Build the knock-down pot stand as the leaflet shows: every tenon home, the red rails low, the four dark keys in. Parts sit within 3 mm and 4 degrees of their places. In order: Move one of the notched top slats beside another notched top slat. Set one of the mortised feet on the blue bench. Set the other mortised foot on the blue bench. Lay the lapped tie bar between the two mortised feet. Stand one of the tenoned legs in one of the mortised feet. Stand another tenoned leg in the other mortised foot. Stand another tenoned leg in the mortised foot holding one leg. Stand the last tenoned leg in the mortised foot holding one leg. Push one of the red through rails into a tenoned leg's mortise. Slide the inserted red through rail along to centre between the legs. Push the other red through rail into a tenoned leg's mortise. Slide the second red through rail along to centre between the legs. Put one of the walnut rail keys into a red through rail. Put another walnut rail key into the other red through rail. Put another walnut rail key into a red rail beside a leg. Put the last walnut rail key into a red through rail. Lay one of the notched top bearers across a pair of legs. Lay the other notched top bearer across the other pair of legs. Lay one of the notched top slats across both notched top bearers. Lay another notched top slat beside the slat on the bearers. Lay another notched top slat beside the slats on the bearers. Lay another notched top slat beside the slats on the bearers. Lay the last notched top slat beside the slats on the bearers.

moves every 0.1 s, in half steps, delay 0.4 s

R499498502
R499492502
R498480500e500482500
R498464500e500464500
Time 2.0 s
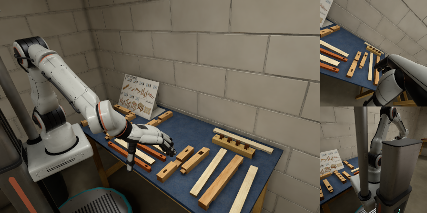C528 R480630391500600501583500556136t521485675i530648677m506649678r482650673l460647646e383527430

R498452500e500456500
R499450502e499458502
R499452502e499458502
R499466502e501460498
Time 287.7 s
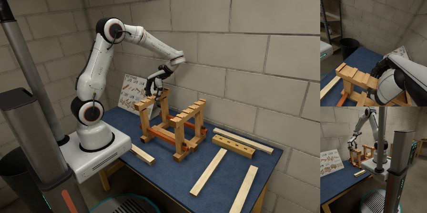C528 R479630526480596479427500568034t520540676i533595677m508595677r486561579l469560572e449519465

hold
hold
R500498498
hold
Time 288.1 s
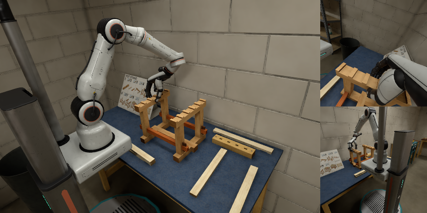C528 R479632526480596479427500568034t520540676i533594677m508595677r486561579l469560572e450519466

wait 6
Rt502524493i499488497m500488496
Rt500507498i500497499m500496499
Rt500499500i500501500m500501500r501500500l499500500
Rt500499500i500501500m500501500
Rt500499500i500502500m500502500
Rt500498500i500502500m500502500
Rt500493500i500506500m500506500r499499502l501500502
Ri500506500r499499505l502497506
Ri500503500r499498505l501498504
Rt501498501i500501501r500498509l501498507
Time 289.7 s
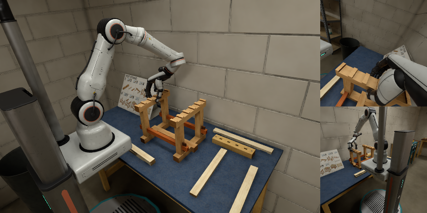C528 R479632527480596479427500568039t520537676i533597677m509597677r487561579l468560572e450519466

hold
Rr500501505l500500504
Rr500500503l500500502
Rl500500502
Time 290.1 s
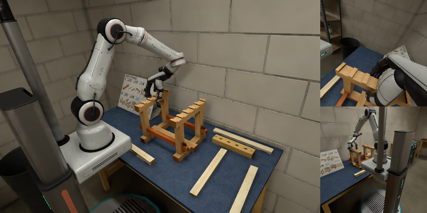C528 R479632527480596479427500568051t520530676i533603677m509603677r486559585l469557577e450520466

Rr500499502
R500494498l501499502
R500474498
R501450498
R512432499505500497500
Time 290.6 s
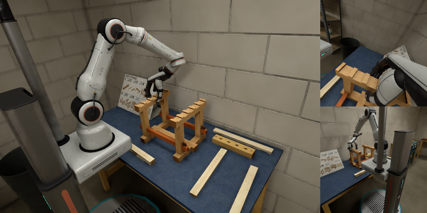C528 R479632527480596479427500568052t521530677i533603678m509603677r486558592l469557582e450520466

R530428503509498494500
R549436507514496490500
R561452508518494488500
R563466508517494486500
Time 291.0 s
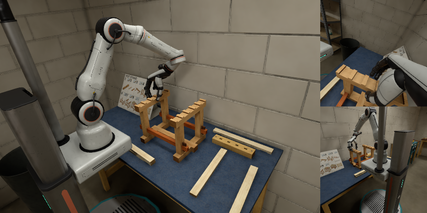C528 R480627527480596479427500569052t521530677i533603678m509603677r486557593l470556584e448518465

R555474508516494488500
R534486504
hold
R498500499500500498500
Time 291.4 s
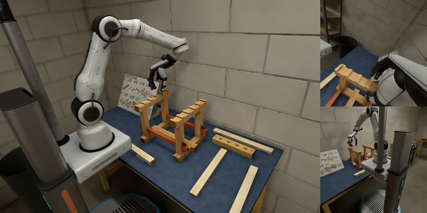C528 R490614529488599489425498566052t521530677i533603678m509603677r486557593l470556584e447516461

hold
hold
R500498498
B498495500
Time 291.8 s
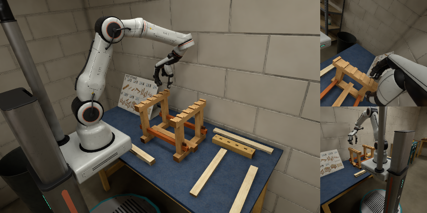C528 R498611531493600496423497564052t521530677i533603678m509603677r486557593l470556584e449517461

B495487500
B491477500
B488470500
B485462500
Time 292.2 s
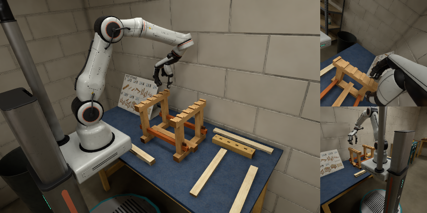C528 R498611530493600495423498564052t521530677i533603678m509603677r486557593l470556584e449517461

B482455500
B480449500
B478444500
B477441500
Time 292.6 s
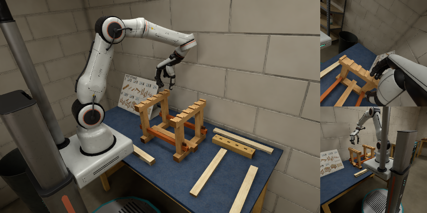C528 R502611522494600495423498564052t521530677i533603678m509603677r486557593l470556584e453517452

B476438499
B475436499
B474435500
B475436500
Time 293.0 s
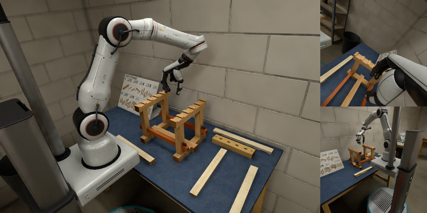C528 R511611501494600495423498564052t521530677i533603678m509603677r486557593l470556584e463517431

B476438500
B477441500
B478446500
B481453500
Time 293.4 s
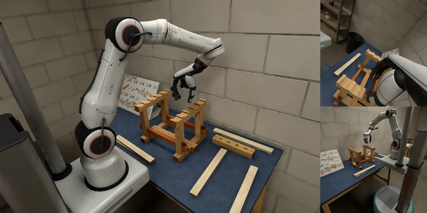C528 R524611474493600495423498564052t521530677i533603678m509603677r486557593l470556584e476517404

B484459500
B487466499
B490473499
B493482500
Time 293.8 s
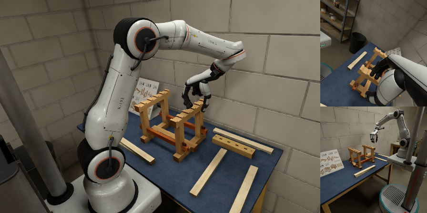C528 R536611449493600496424498564052t521530677i533603678m509603677r486557593l470556584e487517380

B496491500
hold
hold
hold
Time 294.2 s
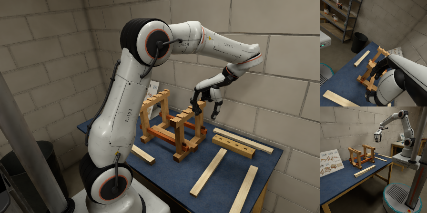C528 R544611434493600496424498565052t521530677i533603678m509603677r486557593l470556584e494517365

hold
R500504498
R502530500
R506562499502498500500
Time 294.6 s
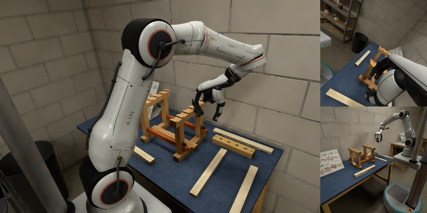C528 R544611432493600496424498565052t521530677i533603678m509603677r486557593l470556584e495517362

R508586498
R510596498501498498500
R510598498503498495500
R508598498505500495500
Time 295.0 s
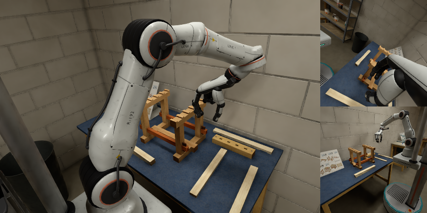C528 R545613432494600495424498564052t521530677i533603678m509603677r486557593l470556584e496518363

R505598497505500495500
R505598497503498493500
R505594497503498493500
R505588497505500495500
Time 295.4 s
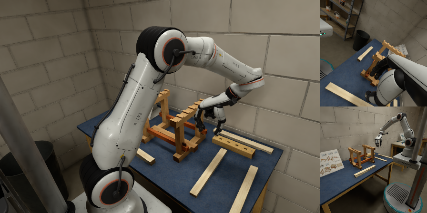C528 R547634432494600496423498563052t521530677i533603678m509603677r486557593l470556584e503523367

R505578497505500495500
R503570497503500495500
R500564498
R500556498
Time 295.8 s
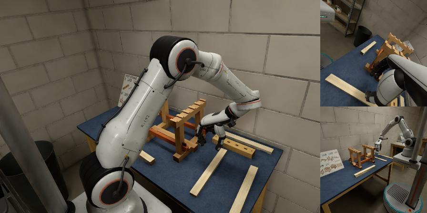C528 R549656432497600498422499562052t521530677i533603678m509603677r486557593l470556584e511530371

R500544498501500498500
R500536498
R498520499
hold
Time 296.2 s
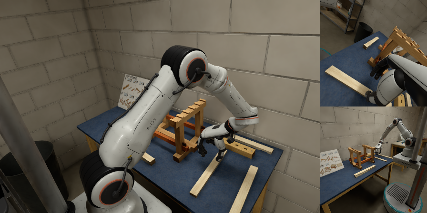C528 R550673432499600500422499563052t521530677i533603678m509603677r486557593l470556584e517537375

hold
hold
R500518498
R501538496500498500500
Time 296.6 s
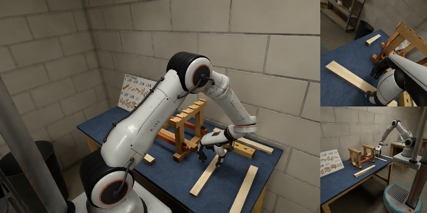C528 R550681432499600500422500563052t521530677i533603678m509603677r486557593l470556584e519542376

R501544496
R500538498
R498530499
R498522499
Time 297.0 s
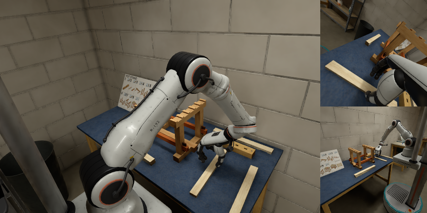C528 R550682432500600500422500563052t521530677i533603678m509603677r486557593l470556584e520542377

R500510498
hold
hold
hold
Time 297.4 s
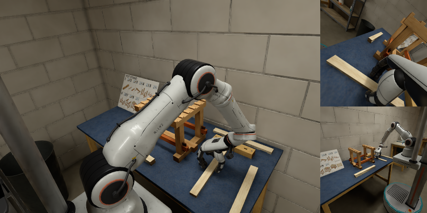C528 R550691431499600500421500562052t521530677i533603678m509603677r486557593l470556584e523548379

Rt500506500i500493500m500495501
Rt500512500i500488500m500490501
Rt500512500i500487500m500488500
Rt500511500i500493500m500489500
Rt501507498i499496498m500498498r500500499l500500499
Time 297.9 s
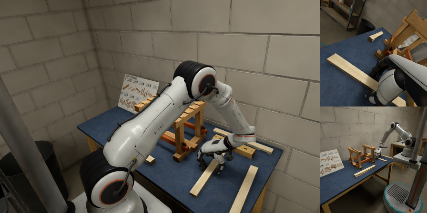C528 R550692431500600500421500562052t521530677i533603678m509603677r486557593l470556584e524549379

Rt502521493i498490496m500493495r500500496l501501497
Rt504534487i498484494m500486492l501501496
Ri498483495r500500496l501501496
Rt503534488i497480494m499482494r500500496l501501497
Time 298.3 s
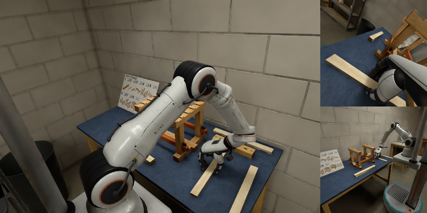C528 R550692431500600500421500562032t521539678i534592679m509593679r486557593l470556584e524549379

Rr500500496l501501497
Rr500501496l500501497
Ri498480494m499483493r500501496l500500497
Rr499501496l500501497
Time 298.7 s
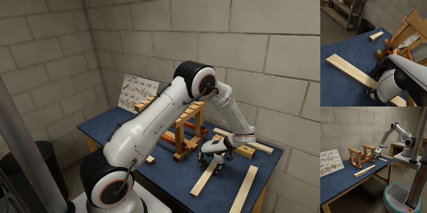C528 R550693431500600500421500562030t522542676i534592678m509593677r486557589l470557580e524549379

R500486500
R500462498r499501497l500501497
R494438499501502498500
R486420501505508497500t504535487i497481494r500502498
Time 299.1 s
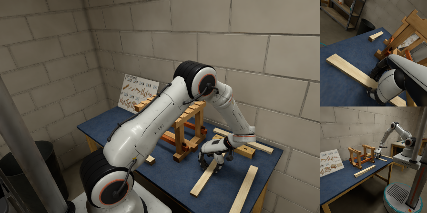C528 R550693431500600500421500562030t521541676i533592678m509592678r486558584l470558576e524549379

R479410505507512496500
R475404506509516494500
R471402507509518494500
R469402507509518496500
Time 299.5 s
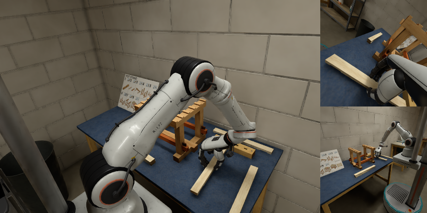C528 R550685431501600501422500562030t521541676i534592678m509592678r486559580l469559573e521544377

R469404507511518495500
R469404507513518493500
R467404510513518493500
R466404514513520495500
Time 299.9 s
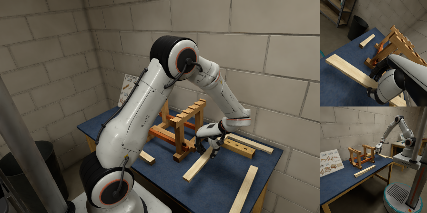C528 R545665433506600507430500571030t521541676i534592678m509592678r486560580l469559572e508527370

R467408516513520495500
R468408520515522494500
R469408524517522494500
R470412528518522496500
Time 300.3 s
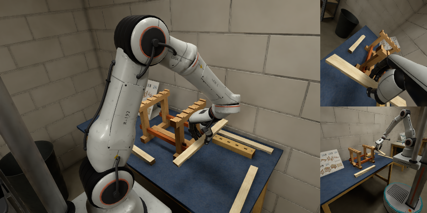C528 R538644436513598514440496580030t521541676i534592678m509592678r486560580l469559572e490514359

R471416534519524495500
R473420541521526495500
R477432551522528497500
R484448561520528497500
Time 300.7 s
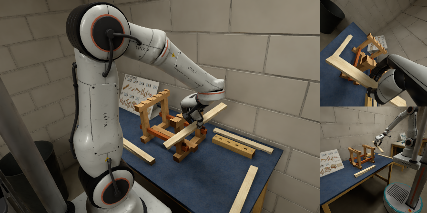C528 R532624441521595522455490588030t521541676i534592678m509592678r486560580l469559572e471507347

R491464568516528500500
R495472575515532503500
R498480581511532504500
R501486582505532505500
